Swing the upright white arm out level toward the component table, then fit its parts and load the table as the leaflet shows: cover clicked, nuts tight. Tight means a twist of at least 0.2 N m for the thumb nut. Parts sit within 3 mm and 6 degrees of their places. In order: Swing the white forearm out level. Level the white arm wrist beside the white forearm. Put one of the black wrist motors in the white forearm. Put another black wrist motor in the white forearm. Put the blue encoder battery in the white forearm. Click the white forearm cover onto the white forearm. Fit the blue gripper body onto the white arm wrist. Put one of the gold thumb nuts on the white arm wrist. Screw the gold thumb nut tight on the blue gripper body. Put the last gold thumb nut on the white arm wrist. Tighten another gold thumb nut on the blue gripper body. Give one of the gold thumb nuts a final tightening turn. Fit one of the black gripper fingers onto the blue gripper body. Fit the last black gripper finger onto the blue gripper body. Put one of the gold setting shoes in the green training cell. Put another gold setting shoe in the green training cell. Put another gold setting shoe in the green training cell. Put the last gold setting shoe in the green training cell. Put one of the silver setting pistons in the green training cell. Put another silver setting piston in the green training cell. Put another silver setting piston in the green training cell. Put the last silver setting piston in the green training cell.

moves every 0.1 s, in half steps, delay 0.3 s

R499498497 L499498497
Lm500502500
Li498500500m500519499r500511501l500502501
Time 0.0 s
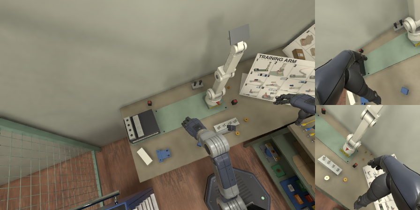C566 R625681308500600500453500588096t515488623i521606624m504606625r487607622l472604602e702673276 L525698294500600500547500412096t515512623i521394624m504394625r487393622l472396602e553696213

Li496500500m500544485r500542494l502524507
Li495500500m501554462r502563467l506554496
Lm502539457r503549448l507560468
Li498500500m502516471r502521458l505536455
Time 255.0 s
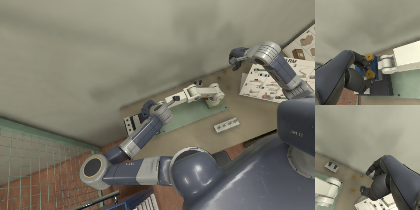C566 R577677374500600501482499598019t514523624i515571626m507543574r491540566l478539559e640676329 L472698322500600499566499425017t517470624i524436625m506439625r490458556l478458551e436634245

Lt499507500i500493500m500492500r500501502l500501501
Lt498506499i500495500m500493500r500501504l501502503
Lt498503499i499498500m500495500r500501503l501503504
Lt499500500r500501506l500501505
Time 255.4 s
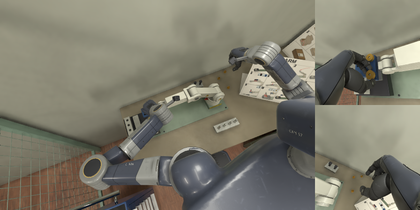C566 R577677374500600501482499598019t514523624i515571626m507543574r491540566l478539559e640676329 L472698322500600499565499424023t517473625i525433625m506436625r490458556l478458551e436634245

hold
Lr500500504l500500503
Lr500500502
Lr500500502l501500502
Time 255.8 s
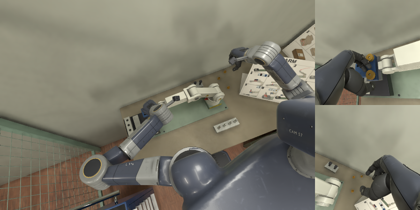C566 R577677374500600501482499598019t514523624i515571626m507543574r491540566l478539559e640676329 L472698322500600499565499424034t515478624i524429625m506429625r490459561l479461556e436634245

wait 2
L503492499502502501500
L504480502
L502460501
L502442501
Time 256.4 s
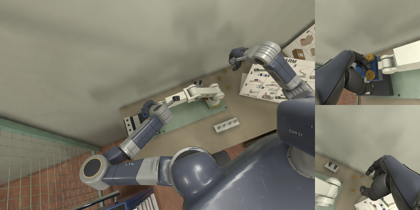C566 R577677374500600501482499598019t514523624i515571626m507543574r491540566l478539559e640676329 L472698322500600499565499424034t515478624i524429625m506429625r490460566l479461560e436633245

Re500502500 L501426498e498456495
L502416496e500446496
L503410499e500448496
L503410499e502454496
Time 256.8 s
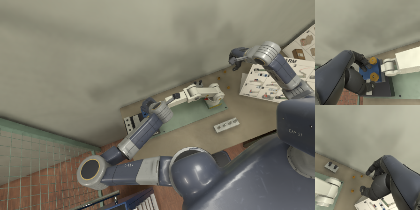C566 R577677374500600501482499598019t514523624i515571626m507543574r491540566l478539559e640676329 L472690322500600500565500424034t515478624i524429625m506429625r490460566l479461560e436630245

L501414498e502458495
L501420498e504458495
L501438498e502474496
L501460498e498500504
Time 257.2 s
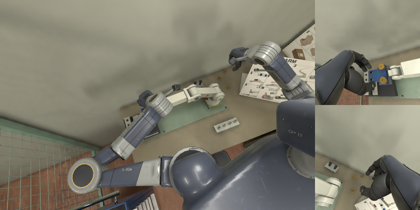C566 R577677374500600501482499598019t514523624i515571626m507543574r491540566l478539559e640676329 L473671322500600500564500423034t515478624i524429625m506429625r490460566l479461560e436619243

L501482498
hold
hold
L501498498
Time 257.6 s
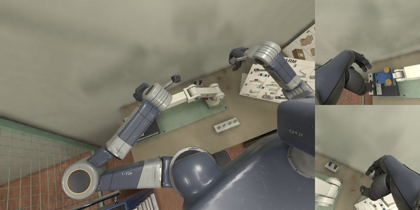C566 R578677374500600501482499598019t514523624i515571626m507543574r491540566l478539559e640676329 L473658322500600500564500424034t515478624i524429625m506429625r490460566l479461560e437613243

hold
R501506498e498506504 L501506498e500512500
R501520498e498520504 L503522499e500526500
R501536498e499534502 L503536499e500538500
R501546498e499544497 L501546498e500546500
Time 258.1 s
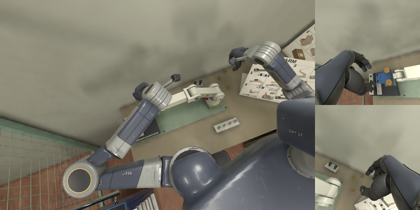C566 R577678374500600501482499598019t514523624i515571626m507543574r491540566l478539559e640677329 L472657322500600500564500424034t515478624i524429625m506429625r490460566l479461560e437615243

R501554498e499550493 L501554498e498552499
R501552498e501548494 L502550496e498550499
R503542497e500542500 L502542496e500544500
R503542497e499542502 L501542498e500544500
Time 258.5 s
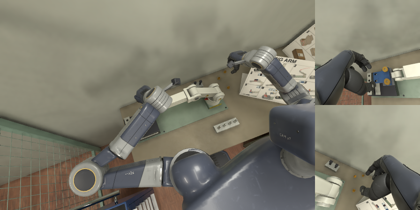C566 R577686374500600501482499598019t514523624i515571626m507543574r491540566l478539559e640686328 L472666322500600500564500424034t515478624i524429625m506429625r490460566l479461560e437624243

R501544498e497544501 L503544499e500546500
R501544498e497544501 L503544499e500546500
R501538498e498540505 L501538498e500542500
R501528498e497534512 L501528498e501538498
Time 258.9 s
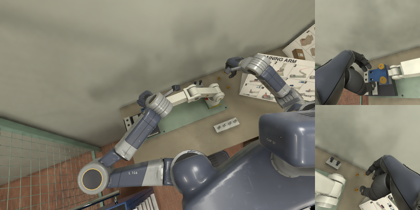C566 R577697374500600501482499598019t514523624i515571626m507543574r491540566l478539559e640696328 L472677322500600500564500424034t515478624i524429625m506429625r490460566l479461560e437634243

R501516498e498518510 L501516498
Re498504504
hold
hold
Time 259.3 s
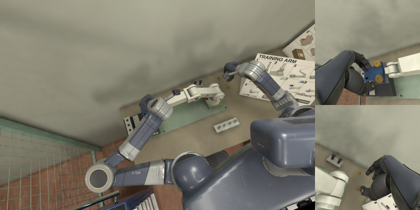C566 R577704374500600501482499598019t514523624i515571626m507543574r491540566l478539559e640703329 L472684322500600500564500423034t515478624i524429625m506429625r490460566l479461560e437641243

hold
R500500500i500498500 L499498497501502498500
R493504506t501501500i501497499 L490496493501506498500
R483508514499500502500t501508499i501491498m500500498r500501499l501500499 L474496489500510500500
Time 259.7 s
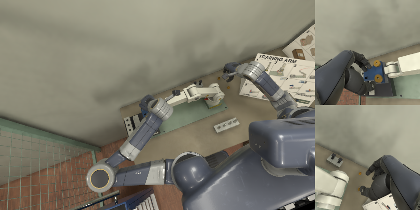C566 R577705374500600501482499598019t514523624i515571626m507543574r491540566l478539559e640703329 L472685322500600500564500424034t515478624i524429625m506429625r490460566l479461560e437642244

R467520529498500504500t501501500i500498500m500501500r499500500l501500500 L450494480500518500500
R455532542500500504500t501507499i501493499m500500499r500500499l500500499 L429492473503524499500e512544405
R449544545t499499501i499502501m500500501r500500501l500500501 L416490467503528497500e520550400
R449554545499500502500t500505499i500496499m499500500r500501500l500501500 L412488466503528497500e525548415
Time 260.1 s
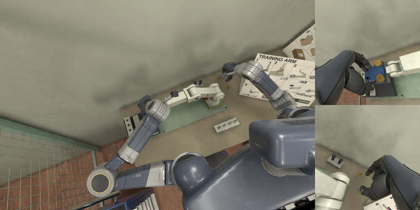C566 R575706377499600500482500598012t515527624i516565624m507543573r490540565l479539559e638703331 L469684321500600499560499420034t516478624i524429625m506429625r490460566l479461560e437646234

R453560547t500497501i499504501m500500501r500500501l500500501 L411488465503524499500
R457566547m500500501 L411488463500522500500
R461568544 L413486464500522500500
R461568539 L414486462500522500500e512518479
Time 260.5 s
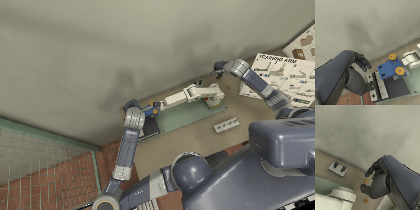C566 R563717387497600499482501598008t515530624i516563625m506543573r490541565l479539559e631704333 L450682314503600501543500410034t515478624i524429625m506429625r490460566l479461560e442656215

R462568527503500499500 L413488459499524502500e507512490
R463566514503500497500 L413490459501528503500e502512501
R470550504502500496500 L416494458501530503500e498506505
R481532498 L419496455498530504500
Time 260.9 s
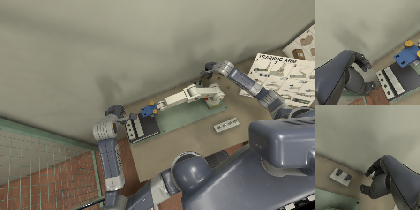C566 R555730396497600499482501598014t515527625i515567626m506543574r490540566l478539560e626705333 L433680307503600501529500404034t515478624i524429625m506429625r490460566l479461560e445660211

R493514497 L425496456498530504500
R499504497502500501500 L432496461500528504500
L450498469500522504500
L470498480499514502500
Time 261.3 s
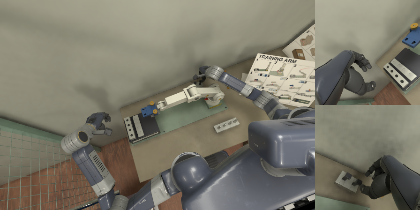C566 R549741397500600499482501598014t515527625i515567626m506543574r490540566l478539560e621707334 L414679298503600501509500400034t515478624i524429625m506429625r490460566l479461560e445662211

L485498489499506502500
Le500494500
hold
hold
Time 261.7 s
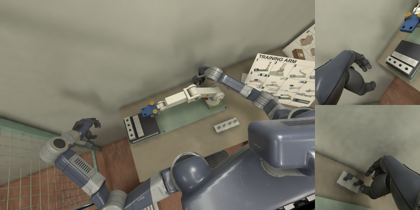C566 R548741397500600500482500598014t515527625i515567626m506543574r490540566l478539560e621707333 L401678291501600501491501400034t515478624i524429625m506429625r490460566l479461560e442661216

hold
hold
R504498500 L504498500
hold
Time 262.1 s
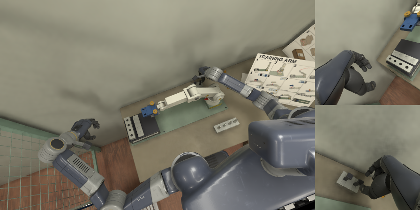C566 R548741397500600500482500598014t515527625i515567626m506543574r490540566l478539560e621707333 L401678291500600500491500400034t515478624i524429625m506429625r490460566l479461560e443661215

R504500500
hold
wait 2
R501506498
R501516498
